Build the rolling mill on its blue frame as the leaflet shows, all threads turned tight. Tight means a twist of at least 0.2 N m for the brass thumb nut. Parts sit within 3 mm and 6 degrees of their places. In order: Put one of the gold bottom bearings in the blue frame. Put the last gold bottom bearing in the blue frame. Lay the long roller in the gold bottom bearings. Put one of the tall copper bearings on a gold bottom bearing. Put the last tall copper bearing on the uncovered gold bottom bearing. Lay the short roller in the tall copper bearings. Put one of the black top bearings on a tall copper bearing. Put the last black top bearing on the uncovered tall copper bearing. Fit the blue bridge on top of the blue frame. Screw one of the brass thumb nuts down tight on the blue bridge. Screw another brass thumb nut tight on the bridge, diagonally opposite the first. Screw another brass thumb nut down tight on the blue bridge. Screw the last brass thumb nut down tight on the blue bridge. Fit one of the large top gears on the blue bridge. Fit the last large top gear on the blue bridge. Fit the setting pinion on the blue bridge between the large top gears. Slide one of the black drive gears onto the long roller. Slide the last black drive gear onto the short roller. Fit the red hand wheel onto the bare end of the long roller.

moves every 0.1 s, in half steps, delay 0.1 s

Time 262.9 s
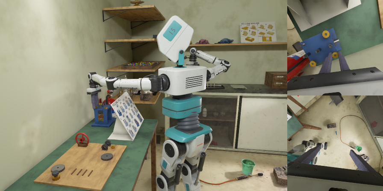C514 R613583717500600500581500558128e675549692 L397626657500600500457500410025e446564600

hold
hold
L500500500500506500500
L500500500500516500500
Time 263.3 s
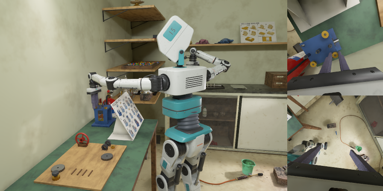C514 R613583717500600500581500558128e675549692 L397626657500600500454500411025e446564600

L500500500500522500500
L500500500500522500500
L500500500500518500500
hold
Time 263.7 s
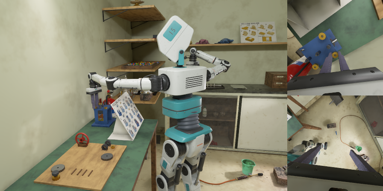C514 R613583717500600500581500558128e675549692 L397626657500600500441500419024e446564600

hold
L500500500500500500512
hold
hold
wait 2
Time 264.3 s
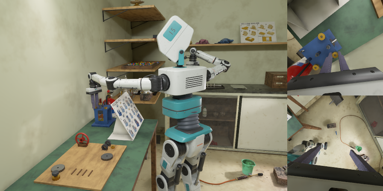C514 R613583717500600500581500558128e675549692 L397626657500600500441500419024e446564600

hold
hold
L500500500500496500500
L500500500500490500500
L500500500500472500500
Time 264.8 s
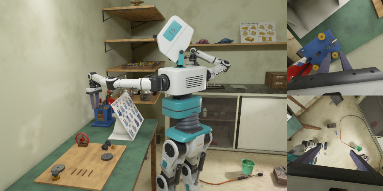C514 R613583717500600500581500558128e675549692 L397626657500600500443500418036e446564600

L500500500500452500500
L500500500500428500500
L500500500500410500500
L500500500500402500500
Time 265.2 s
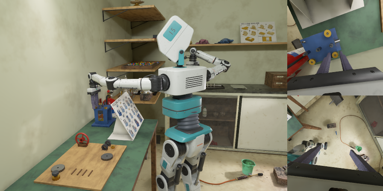C514 R613583717500600500581500558128e675549692 L397626657499600500483500401036e446564600

L500500500500400500500
L500500500500402500500
L500500500500402500500e502508500
L500500500500400500500
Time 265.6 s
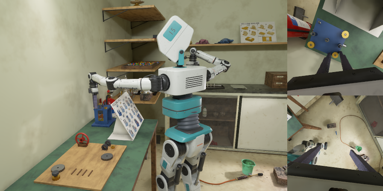C514 R613583717500600500581500558128e675549692 L397626657500600500547500412036e446565600

L500500500500400500500
L500498500502402500500
L500500498502402500500
L498500500500400500500
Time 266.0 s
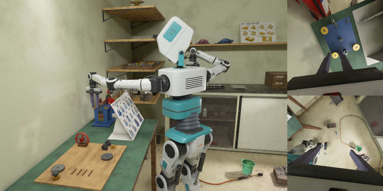C514 R613583717500600500581500558128e675549692 L397626657500600500597500477036e446566600

L500502500500400500500
L502500502500402500500
L500500498500404500500
L500500500500420500500
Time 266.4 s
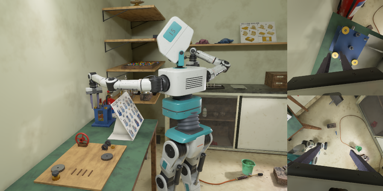C514 R613583717500600500581500558128e675549692 L397626657500600500591500542036e446566600

L500500500500440500464
L500500500500464500500
L500500500500482500500
hold
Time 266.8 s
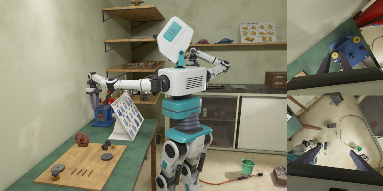C514 R613583717500600500581500558128e675549692 L397626657500600501561499580036e446567600

hold
hold
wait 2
L500500500498506500500
L500500500498516500500
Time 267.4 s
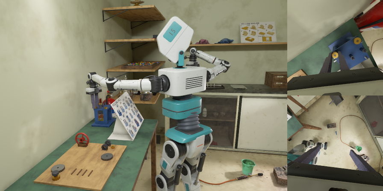C514 R613583717500600500581500558128e675549692 L397626657500600501560499580024e446566601

L500500500500522500500
L500500500500524500500
L500500500500520500500
hold
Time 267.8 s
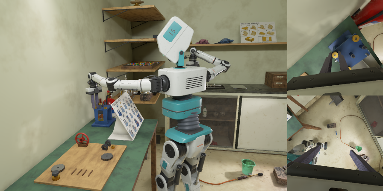C514 R613583717500600500581500558128e675549692 L397626657500600500569500572024e446566601

hold
L500500500500502500512
hold
hold
hold
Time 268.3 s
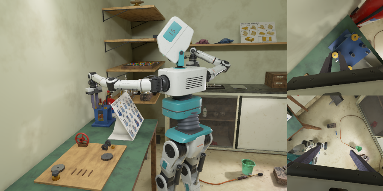C514 R613583717500600500581500558128e675549692 L397626657500600500572500569024e446566601

hold
hold
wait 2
L500480500
L500454498
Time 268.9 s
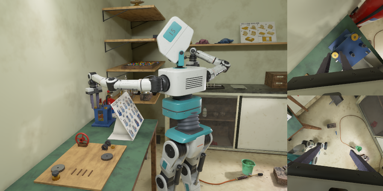C514 R613583717500600500581500558128e675549692 L397625657500600500572500569036e446565601

R500500500 L502428498
L504416494
L514422480502498500500
L526436462504494500500
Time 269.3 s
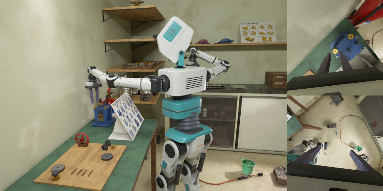C514 R613583717500600500581500558128e675549692 L398609656500600501572500569036e445558598

L539448438506492500500
L549452422508490498500e479502380
L557456410510490498500e487498374
L561458407510490498503e499500378
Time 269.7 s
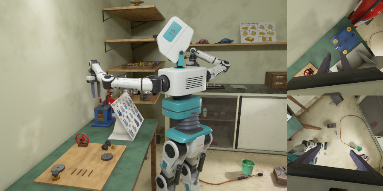C514 R612583717500600500581500558128e675549692 L407597642499600506568496573036e441559573

L561464403508488496500e509504386
L561472401506488496500e519504390
L559482396502488496500
L559490394500490496500
